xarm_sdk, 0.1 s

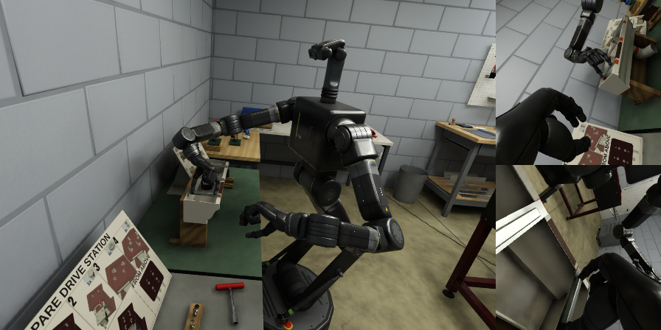R 485 52 244, 16 49 -86, -95 32 1, 51, tips 11 -1 124, 14 84 125, 6 45 63, -10 43 56, -22 42 51. L 417 379 302, 64 -30 -71, -15 85 -50, 22, tips 15 -28 125, 24 -65 126, 6 -65 126, -10 -40 66, -22 -39 59. Base. Camera 637 971 772, -30 -87 -40, -95 28 9
right.set_servo_cartesian([485.3, 52.1, 243.8, 179.4, 30.9, -108.8])
right.set_gripper_position(449)
right.move_thumb(11.0, -1.0, 124.1)
right.move_index(14.2, 84.2, 124.9)
right.move_middle(6.3, 45.3, 62.8)
right.move_ring(-10.0, 43.3, 55.5)
right.move_little(-21.8, 41.8, 50.8)
left.set_servo_cartesian([416.7, 378.7, 301.6, -144.7, 30.2, -150.3])
left.set_gripper_position(195)
left.move_thumb(14.8, -28.2, 124.7)
left.move_index(23.8, -65.4, 125.6)
left.move_middle(6.0, -65.0, 125.6)
left.move_ring(-9.7, -40.1, 65.7)
left.move_little(-21.5, -39.4, 59.4)
base.move(0.0, 0.0, 0.0)

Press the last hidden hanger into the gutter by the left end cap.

right.set_servo_cartesian([484.4, 52.8, 229.6, 178.6, 30.7, -109.8])
right.set_gripper_position(317)
right.move_thumb(16.0, 19.0, 125.1)
right.move_index(16.5, 65.6, 123.1)
right.move_middle(6.3, 44.6, 62.6)
right.move_ring(-10.1, 43.6, 55.3)
right.move_little(-21.4, 41.7, 50.8)
left.set_servo_cartesian([416.9, 378.9, 301.3, -144.7, 30.1, -150.3])
left.set_gripper_position(194)
left.move_thumb(15.3, -27.5, 124.8)
left.move_index(24.2, -65.9, 125.1)
left.move_middle(6.1, -65.0, 125.6)
left.move_ring(-9.7, -39.7, 65.1)
left.move_little(-21.2, -39.3, 58.5)
base.move(0.0, 0.1, 0.0)
